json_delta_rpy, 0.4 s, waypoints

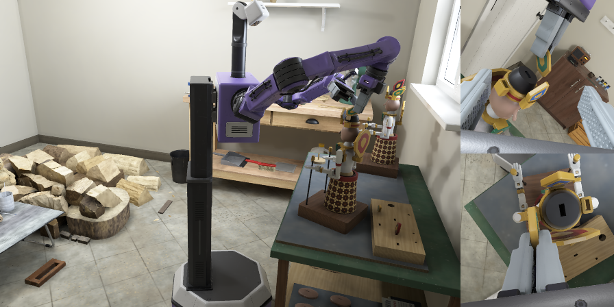R 440 -360 470, -20 21 -96, 72 69 0, 7. L 451 -221 480, -7 -98 -16, -89 -1 46, 94. Base. Camera -114 -1582 750, 8 94 -34, 100 -8 3

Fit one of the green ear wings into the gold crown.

{"right": {"position": {"x": -0.5, "y": -0.7, "z": -7.0}, "rotation": {"roll": -0.2, "pitch": -0.4, "yaw": 0.5}, "grip": 0.00}, "left": {"position": {"x": -0.2, "y": 0.4, "z": 0.3}}}
